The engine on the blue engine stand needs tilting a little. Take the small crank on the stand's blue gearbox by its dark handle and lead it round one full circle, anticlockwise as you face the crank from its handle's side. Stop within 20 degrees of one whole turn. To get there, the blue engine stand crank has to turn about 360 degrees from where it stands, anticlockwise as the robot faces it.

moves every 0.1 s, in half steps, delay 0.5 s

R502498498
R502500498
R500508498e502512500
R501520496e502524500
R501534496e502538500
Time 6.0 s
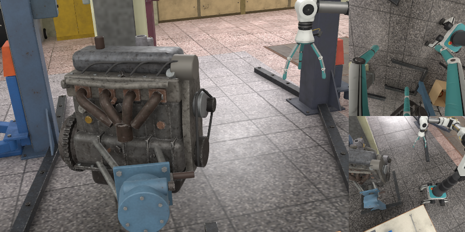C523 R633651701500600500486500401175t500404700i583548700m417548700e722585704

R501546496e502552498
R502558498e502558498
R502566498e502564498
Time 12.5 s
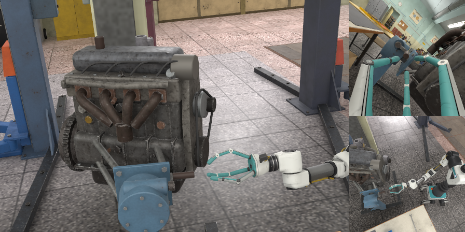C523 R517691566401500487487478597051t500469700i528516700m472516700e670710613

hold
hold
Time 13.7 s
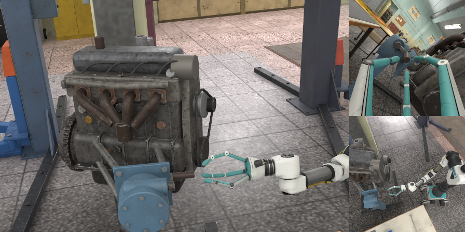C523 R513690563400500493493471596051t500469700i528516700m472516700e665708606

R432498495
R426498495
R428496493t500504500i497498500m503499500
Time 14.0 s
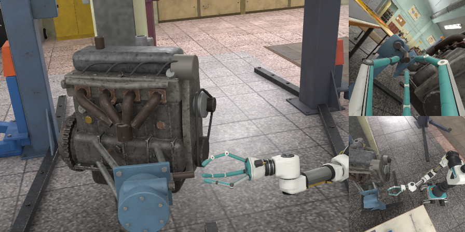C523 R513690563400500493493471596051t500469700i528516700m472516700e665708605

R440496494t500506500i495497500m505497500
R454498496t500506500i495497500m505497500
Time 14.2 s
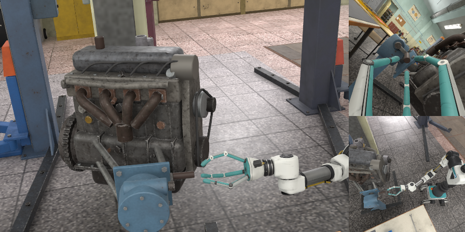C523 R511690563400500493493471596051t500469700i528516700m472516700e663708605

R472498496t500506500i495497500m505497500
Rt500506500i495497500m505497500
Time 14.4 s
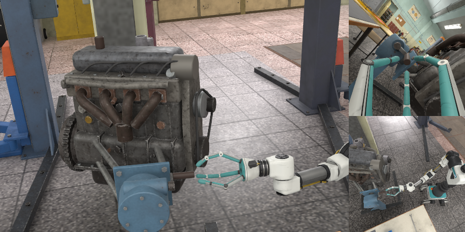C523 R506690563400500493493471596051t500469700i528516700m472516700e659706604

Rt500506500i495497500m505497500
Rt500506500i495497500m505497500
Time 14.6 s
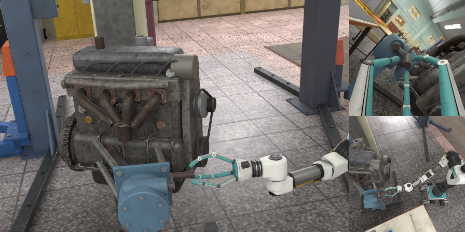C523 R500690562400500493494471596049t500469700i527515700m473515700e654703603

Rt500506500i495497500m505497500
Rt500506500i495497500m505497500
